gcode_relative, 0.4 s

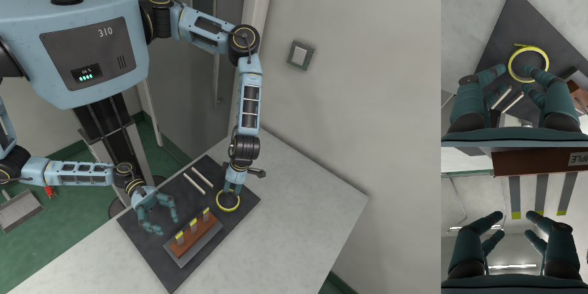R 466 -89 134, 100 1 -1, -1 100 5, 36, tips 19 -26 131, 19 26 131, -19 25 131, -19 -26 131. L 490 165 71, -9 -3 -100, 55 -83 -2, 26, tips 19 21 131, 19 -22 131, -19 -21 131, -19 21 131. Base. Camera 713 -178 730, -43 51 -75, 72 70 6

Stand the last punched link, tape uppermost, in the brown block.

T1 G91 G1 X-8.6 Y-35.8 Z23.1 A-0.3 B-0.2 C0.0 S35.7
T2 G91 G1 X-7.3 Y11.9 Z34.5 A-11.4 B3.3 C-5.1 S25.8
